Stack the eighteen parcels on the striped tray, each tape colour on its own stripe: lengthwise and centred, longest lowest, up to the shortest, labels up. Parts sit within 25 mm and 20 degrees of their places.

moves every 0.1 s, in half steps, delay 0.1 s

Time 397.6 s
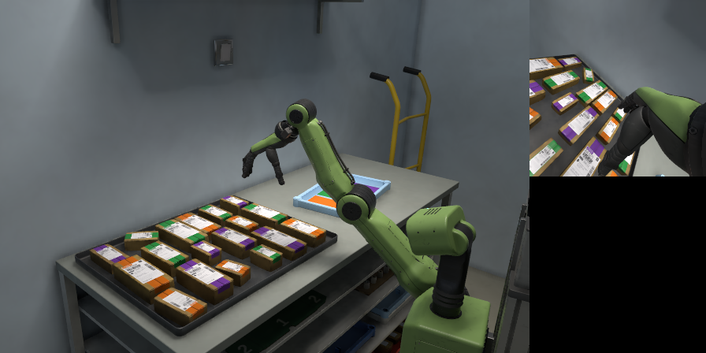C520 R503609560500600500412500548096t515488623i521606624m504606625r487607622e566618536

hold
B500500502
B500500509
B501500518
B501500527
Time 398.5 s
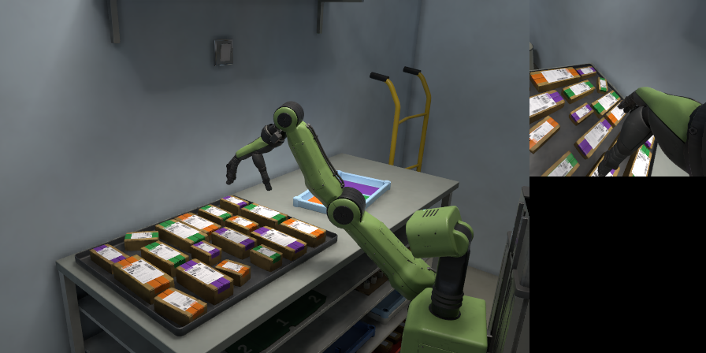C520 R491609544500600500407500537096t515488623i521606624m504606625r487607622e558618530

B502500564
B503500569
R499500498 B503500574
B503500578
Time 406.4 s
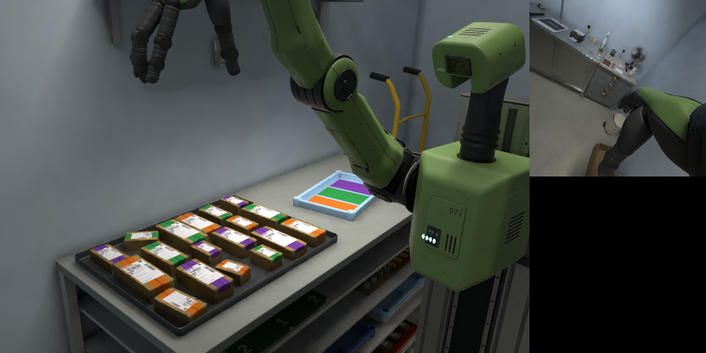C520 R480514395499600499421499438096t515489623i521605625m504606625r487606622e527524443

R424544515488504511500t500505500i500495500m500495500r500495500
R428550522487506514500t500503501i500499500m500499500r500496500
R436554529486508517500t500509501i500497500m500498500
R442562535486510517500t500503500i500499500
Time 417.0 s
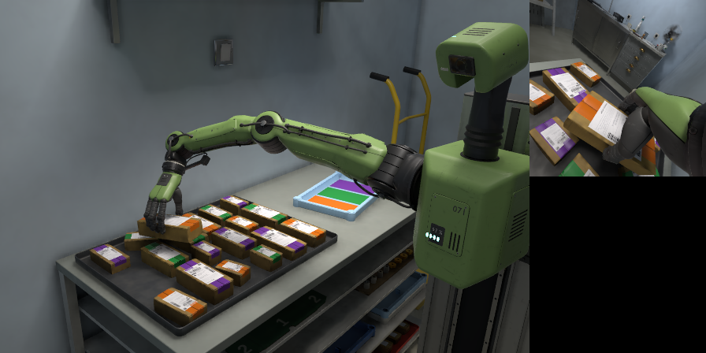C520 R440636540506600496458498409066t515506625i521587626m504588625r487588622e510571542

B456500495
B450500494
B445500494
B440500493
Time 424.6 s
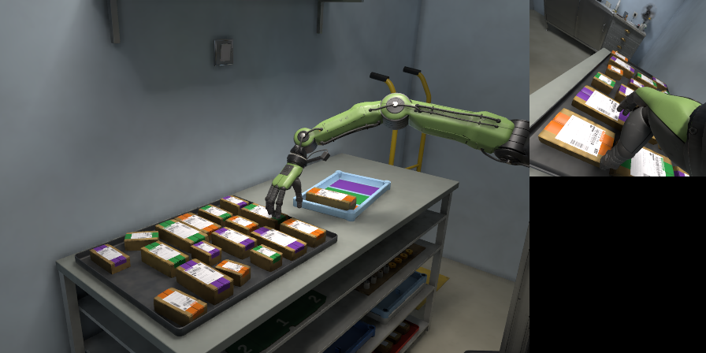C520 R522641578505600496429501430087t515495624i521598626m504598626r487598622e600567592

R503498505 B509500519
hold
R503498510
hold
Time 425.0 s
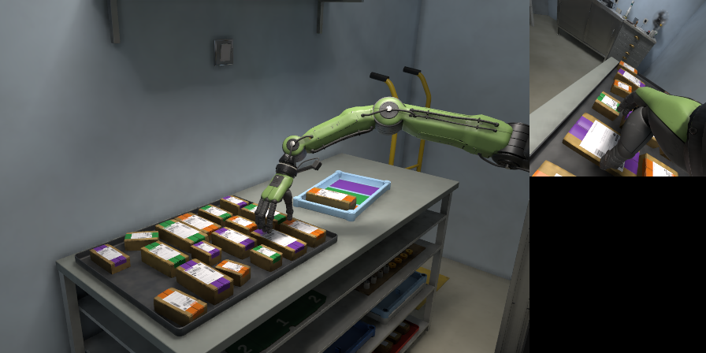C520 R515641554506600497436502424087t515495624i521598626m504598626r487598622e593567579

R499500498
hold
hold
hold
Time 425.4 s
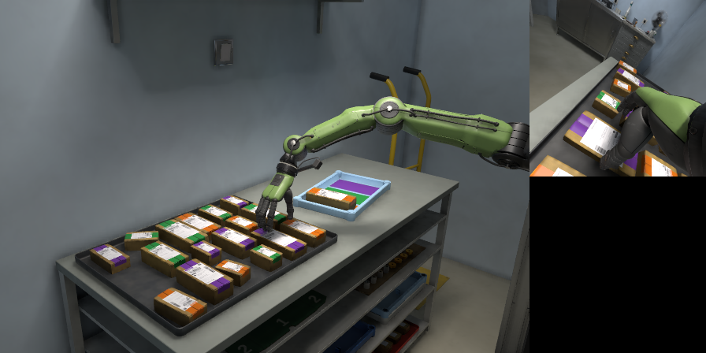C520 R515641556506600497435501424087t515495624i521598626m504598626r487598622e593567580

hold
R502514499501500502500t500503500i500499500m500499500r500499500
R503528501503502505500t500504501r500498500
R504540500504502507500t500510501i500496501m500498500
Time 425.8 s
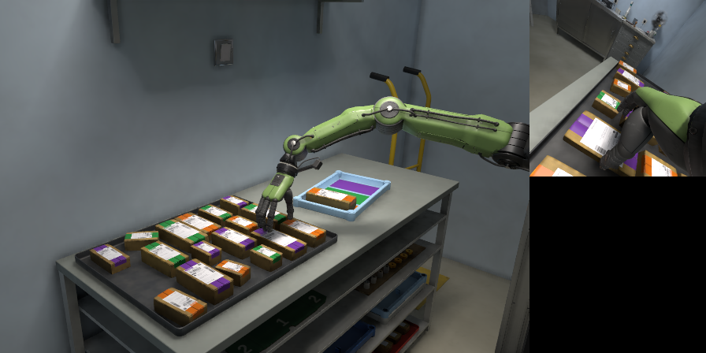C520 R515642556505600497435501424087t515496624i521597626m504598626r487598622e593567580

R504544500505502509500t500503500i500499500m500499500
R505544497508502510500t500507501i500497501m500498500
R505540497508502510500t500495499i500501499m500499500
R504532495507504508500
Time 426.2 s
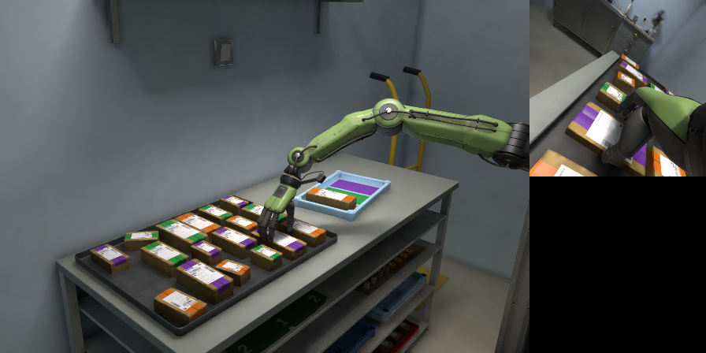C520 R516651556499600501434500425078t515503625i521595626m504596625r487596622e594569582

R503526498506504506500i500501499
R503520498506502506500
R503514498
R502506499
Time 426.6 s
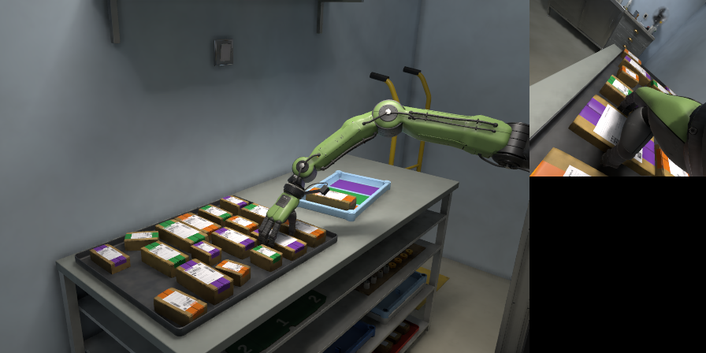C520 R516657555495600505433500426082t515498624i521595625m504596625r487596622e594570582

R502502499
hold
hold
Rt500506500i500495500m500496500r500496500
Rt500507500m500495500r500495500
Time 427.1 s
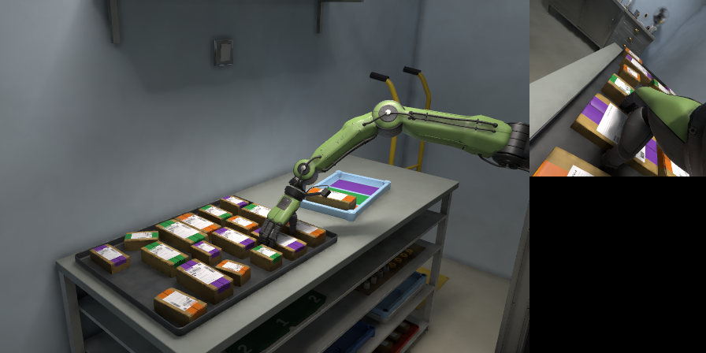C520 R517658555494600506432500426082t515498624i521595625m504596625r487596622e594570582

Ri500494500r500495500
Rt500506500i500494500m500495500r500495500
Rt500506500i500494500m500495500r500495500
Rt500501500i500499500m500495500r500495500
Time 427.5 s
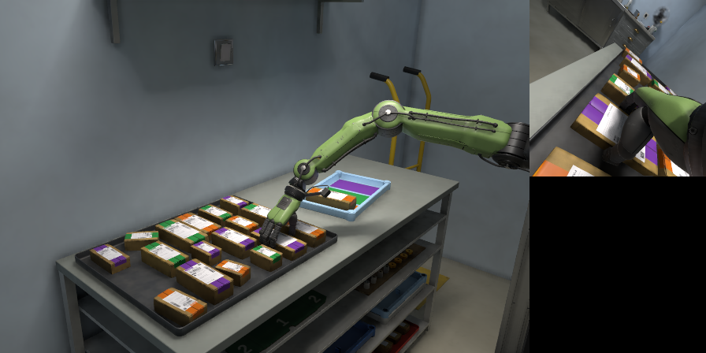C520 R517658555494600506432500426070t515505624i521588625m504590625r488590622e594570582

Rm500499500r500495500
Rt500508500i500496500r500499500
Rt500515500i500492500m500498499r500499500
Rt500520499i500490500m500496499r500499500
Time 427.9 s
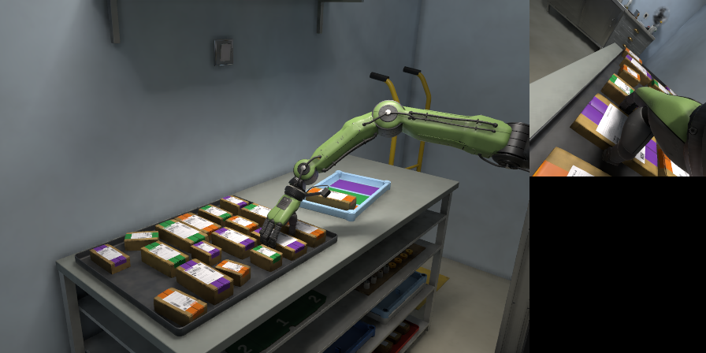C520 R517658555494600506432500426068t515505624i521587625m504588626r487586622e594570582

R499498498t500518499
R499488498496498497500t500518499i500489500m500494500
R498474501494498494500
R497454506490496490500r500497500
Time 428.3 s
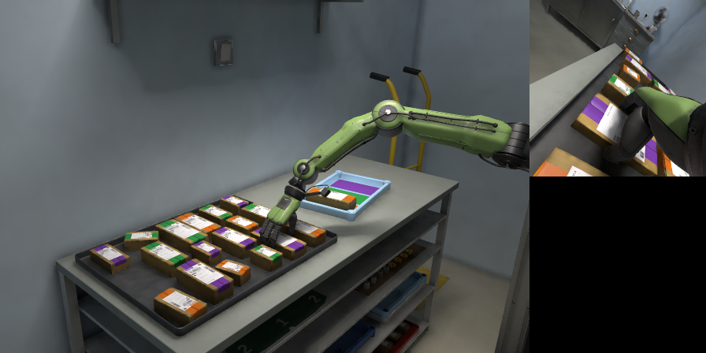C520 R517658555494600506433500426064t515508624i521587625m504587625r487587622e594570582

R496436514488494486500
R498430538490490487500
R503432563494484490500
R513446584495482496500
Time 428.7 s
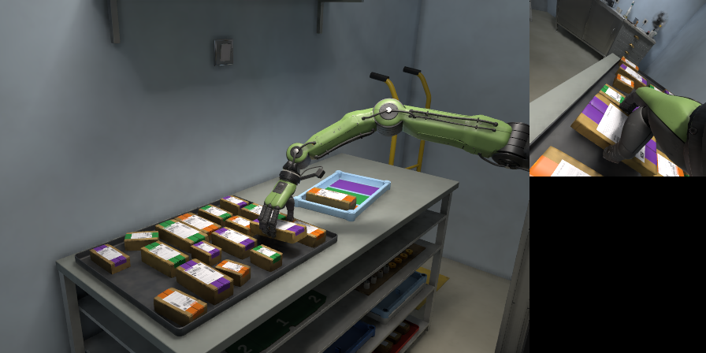C520 R516646559503600497436500423064t515508624i521586625m504587626r487587622e594569582

R521460598497480499500
R530472607499480503500
R537480608502482503500
R542488605502482503500e515528531
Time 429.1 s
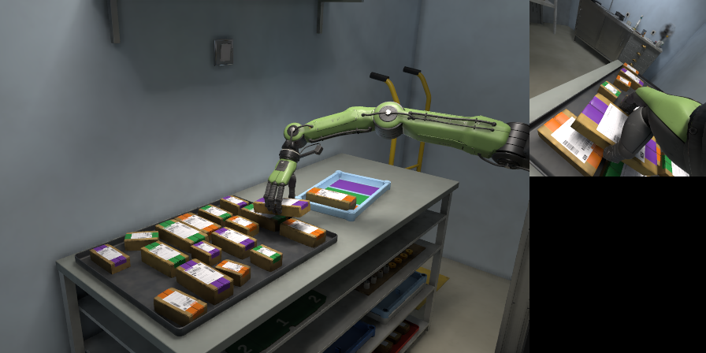C520 R520636579505600495448499415064t515507624i521586625m504587626r487587622e596573588

R548494602500482504500
R552502602500484504500
R556502597503484505500
R560506590503484505500
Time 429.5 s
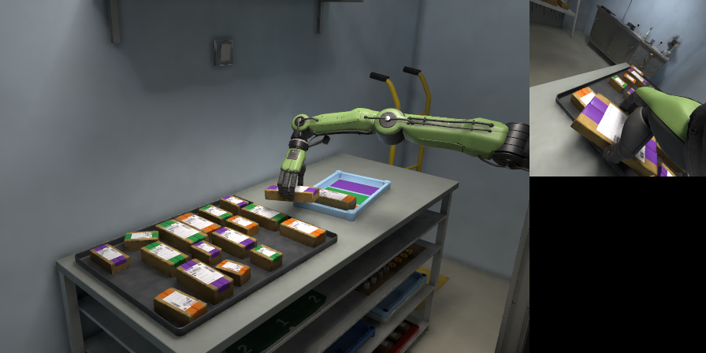C520 R530635600501600496459497409064t515507624i521586625m504587626r487587622e600579595

R556510581503486505500
R549512567503490505500e518524524
R541514553502492503500
R530510534502494503500
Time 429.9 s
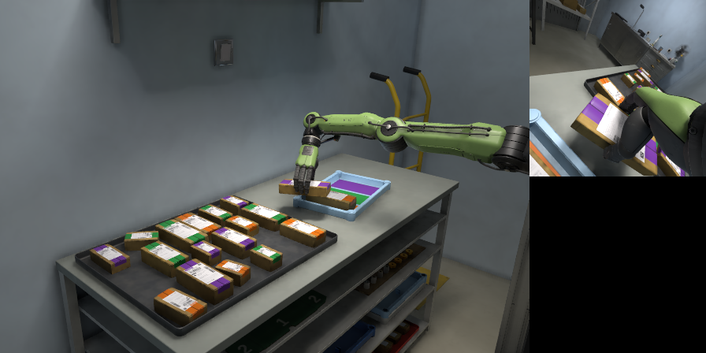C520 R542637618497600498468497405064t515507624i521586625m504587626r487587622e604587601

R523510524503496501500
R509504511
R504502503
hold
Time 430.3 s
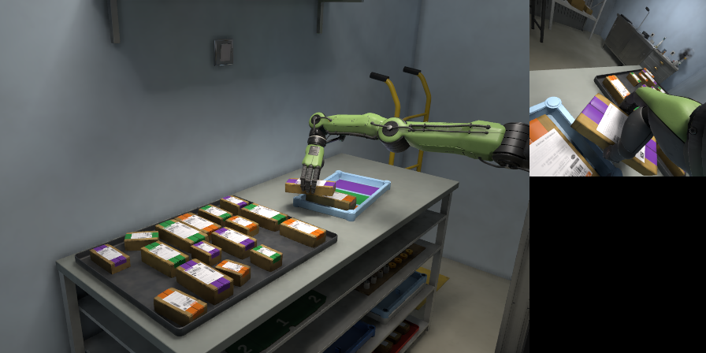C520 R546639624495600499471498404064t515507624i521586625m504587626r487587622e606587603

hold
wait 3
R499498498
hold
hold
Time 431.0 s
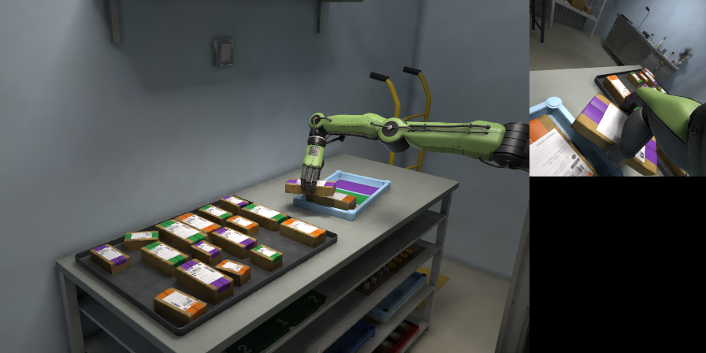C520 R546639623496600499471498404064t515507624i521586625m504587626r487587622e606587603

hold
B496500495
B484500482
R504498503 B468501464
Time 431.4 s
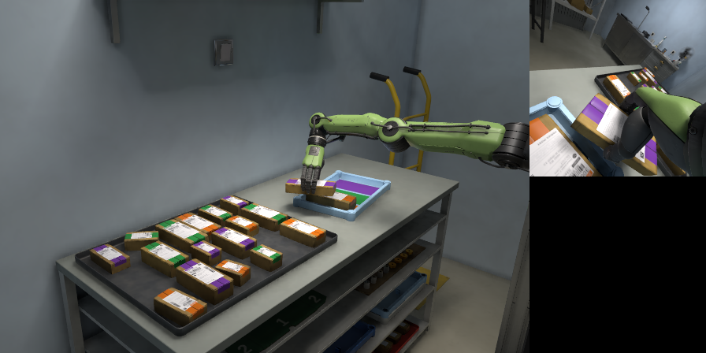C520 R547639625496600499470498405064t515507624i521586625m504587626r487587622e607587604

R509498511 B455502448
B448503439
R506496503 B448503440
B454503448
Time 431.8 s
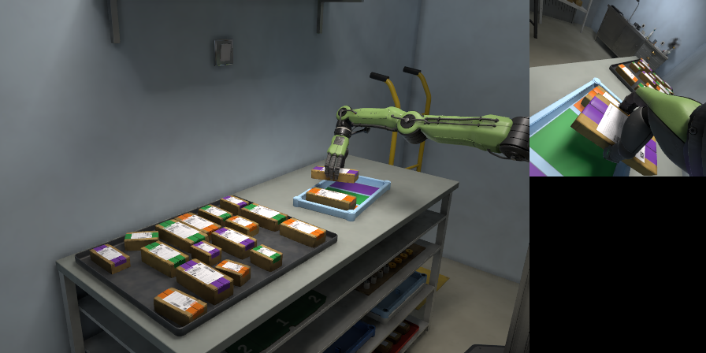C520 R572639658496600500458498409064t515507624i521586625m504587626r487587622e628588630

B466502462
R495498496 B483501481
R492500493
R490500490
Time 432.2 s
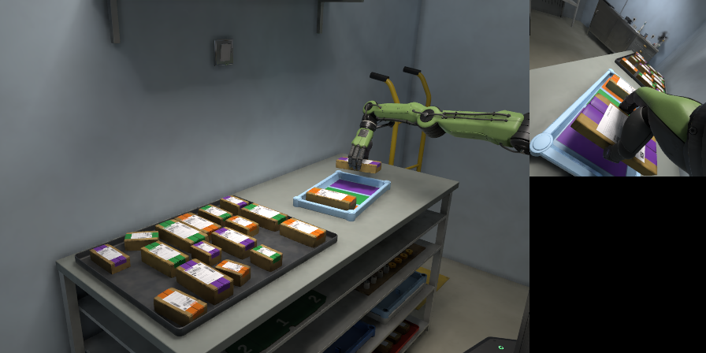C520 R599639686495600499448497415064t515507624i521586625m504587626r487587622e651588650

hold
hold
R504498503
hold
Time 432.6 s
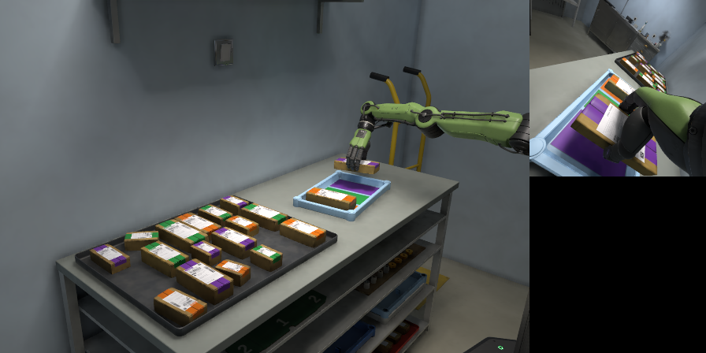C520 R597639684496600500448498414064t515507624i521586625m504587626r487587622e650587650

hold
hold
hold
R502516499
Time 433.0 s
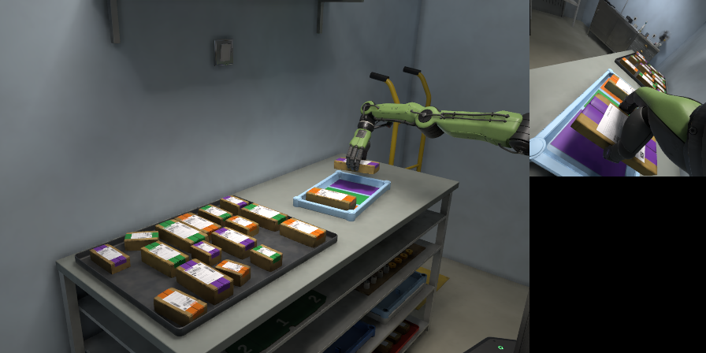C520 R597639684496600500448498414064t515507624i521586625m504587626r487587622e650587650

R501534497
R502550499501500502500
R502554499502500503500
R502550499504500503500
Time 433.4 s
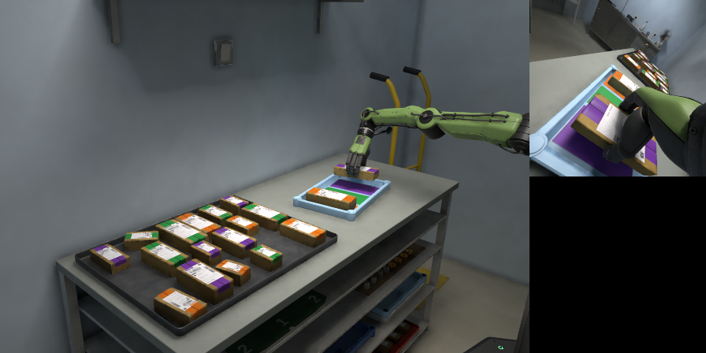C520 R597647684495600500448498414064t515507624i521586625m504587626r487587622e651589651

R502544499504502503500
R502536499504502503500
R502528499502500503500
R502520499
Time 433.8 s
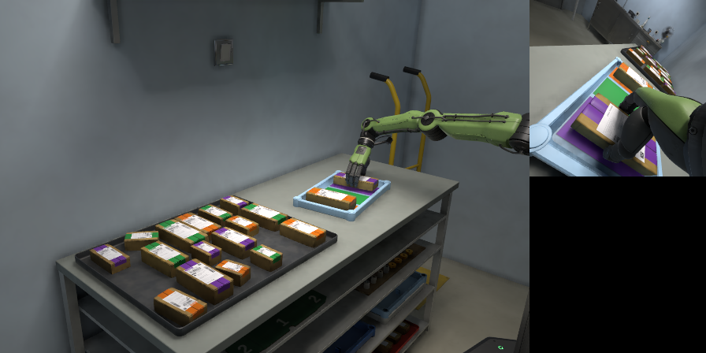C520 R598656684494600503447499415064t515507624i521586625m504587626r487587622e654590652

R500514500501500502500
R499506498
hold
R500504500500500500500
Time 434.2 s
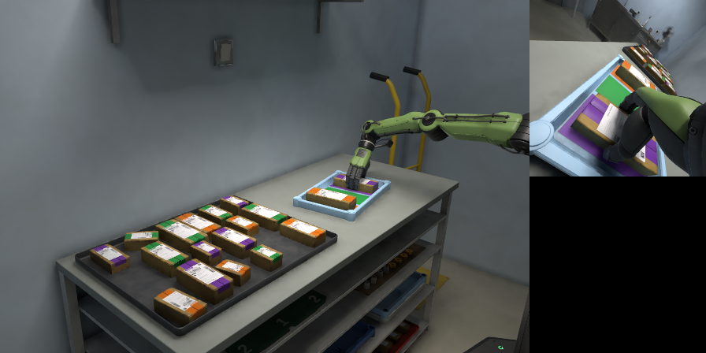C520 R598658684492600504448499415064t515507624i521586625m504587626r487587622e654591652

R500504500i499490500m500496500r501498500
Rt501513500i499493500m500497500
Rt500504500i500497500m500499500r500499500
R500502500t500499500i500501500m500501500r499501500
R500500500t500498500i500502500m500502500r499502500
R500496500t500497500i500503500m500503500r500504500
R500482500497500499500t500496500i500504500m500504500r500505500
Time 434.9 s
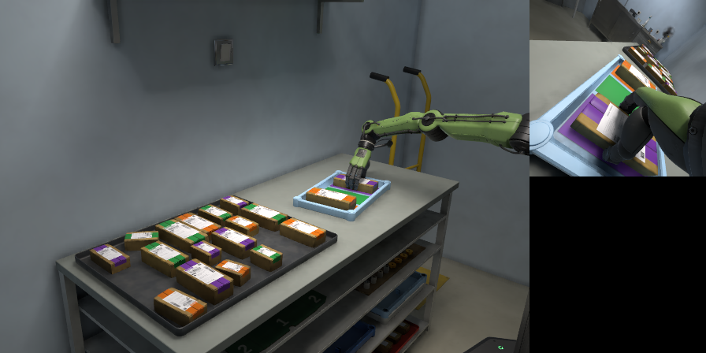C520 R598658684492600504448499415067t515505624i521588625m504588626r487588622e654591652

R499466498496500497500t500491500i500509500m500508500r500508500
R494446497495500496500t500493500i500507500
R485434490495500498500
R459440475491506505500
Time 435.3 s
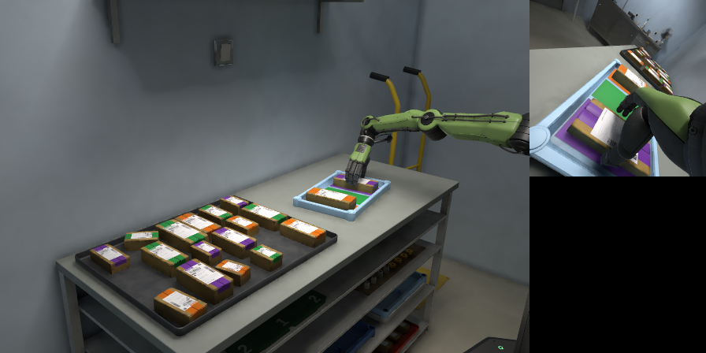C520 R597652684494600501448498415084t515497624i521596626m504596626r487596622e653590651

R431456458490512510500
R414470449489516513500
R413478448487516514500
R419482449488516516500
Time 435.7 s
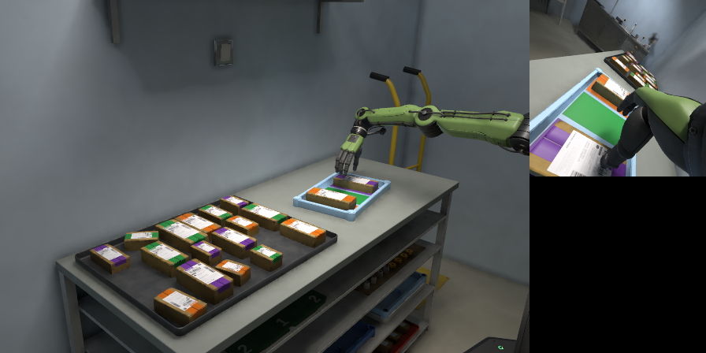C520 R584642676488599495442489419086t515496624i521597625m504597626r487597622e648586649

R428486453490514515500
R441488460491512512500
R451490466492510511500
R465492474495508507500
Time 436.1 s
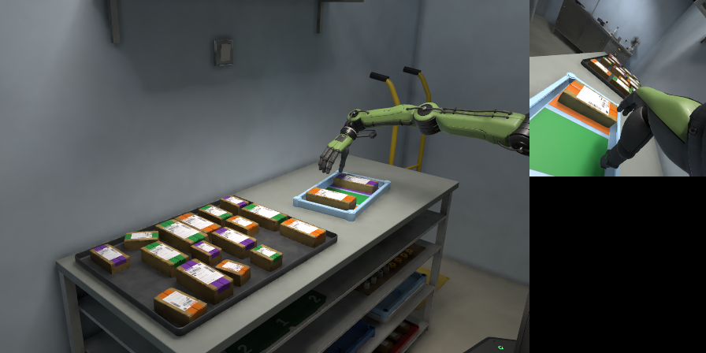C520 R570639667479597490436478426086t515496624i521597625m504597626r487597622e646584647

R477494483497506506500
R488496491
R496500497
hold
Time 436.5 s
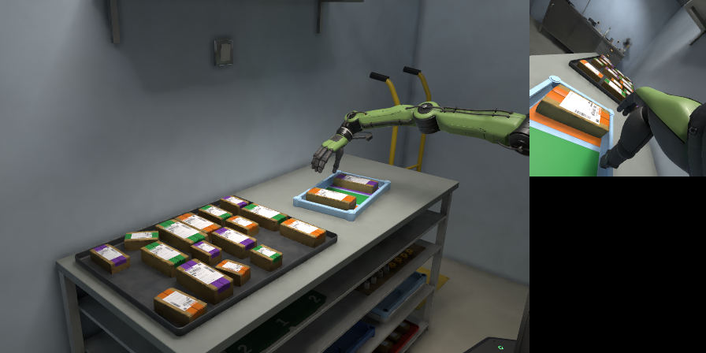C520 R562637662473596487434472430086t515496624i521597625m504597626r487597622e646583647

hold
B500500500
B504500500
B511500501
B519500499
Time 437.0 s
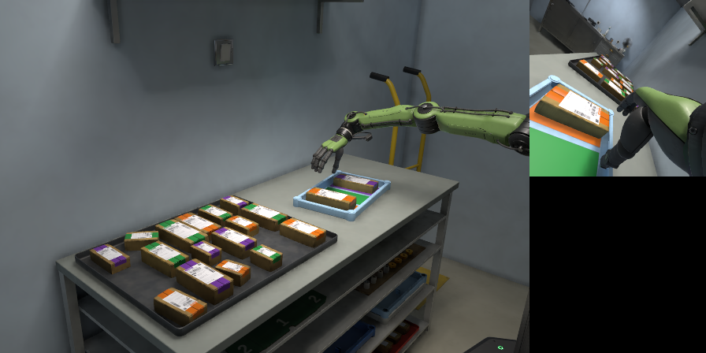C520 R562637661473595487434472430086t515496624i521597625m504597626r487597622e645583646

B526500496
B533499494
B540499494
B547499495
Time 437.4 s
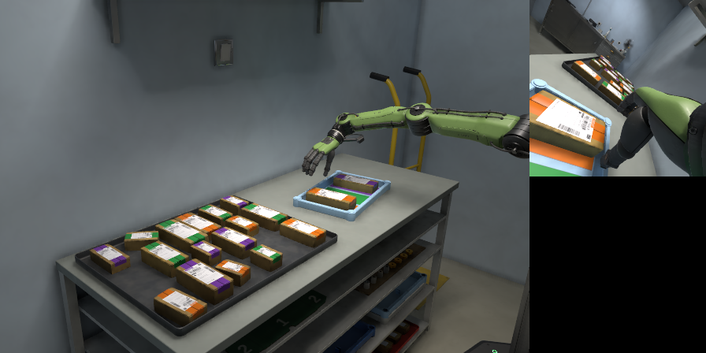C520 R552637652473595487435472429086t515496624i521597625m504597626r487597622e635583639

B553499497
B557499498
B562499499
B566498500
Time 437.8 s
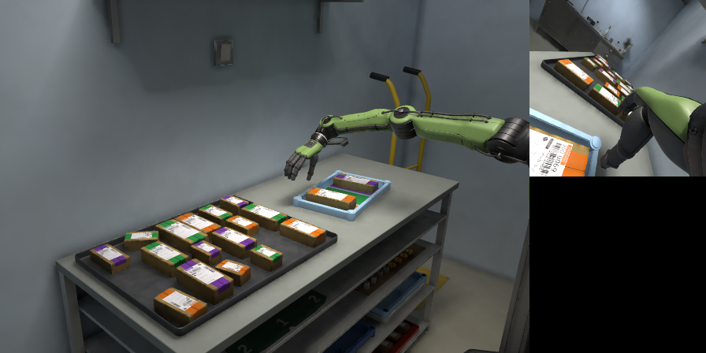C520 R534637639473595487435472429086t515496624i521597625m504597626r487597622e618583626

B569498502
B572499504
B573499506
B574499505
